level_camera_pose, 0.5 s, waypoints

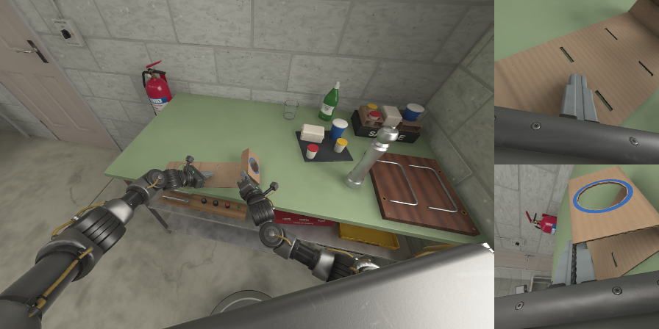R -12 618 476, -29 20 94, 55 83 -1, 3. L -177 699 544, 60 55 58, 70 1 -72, 0. Base. Head -13 49. Camera 716, 0 76 65, 100 0 0
R497655369471520594555583499003 L456675386560555558570501428000 B500500500 E500500

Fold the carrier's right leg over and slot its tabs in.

R488666370490536593595531498005 L456678385559558557570500428000 E501500
